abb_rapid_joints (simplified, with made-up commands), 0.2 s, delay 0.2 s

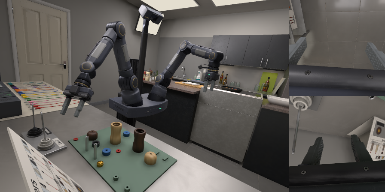R joints 71 2 -3 116 59 10 -78, 228 -644 1036, 38 -52 -77, 81 59 0, 51. L joints -14 24 1 83 -20 78 20, 483 167 1139, 0 0 -100, 0 100 0, 110. Torso joints 573. Base. Camera 837 -842 1291, -67 70 -25, 70 70 11
T_ROB_R: MoveAbsJ [70.9,2.5,-2.6,115.6,58.9,10.2,-78.2], v10, fine, tool0;
T_ROB_R: g_MoveTo 50.9;
T_ROB_L: MoveAbsJ [-14.3,24.4,1.0,83.4,-20.1,78.5,20.4], v10, fine, tool0;
T_ROB_L: g_MoveTo 110.0;
Set_torso [573.1];
Set_base [0.0,0.0,0.0];

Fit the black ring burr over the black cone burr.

T_ROB_R: MoveAbsJ [74.9,4.5,-2.7,115.5,68.5,24.1,-103.5], v80, fine, tool0;
Set_base [0.0,-0.1,0.0];
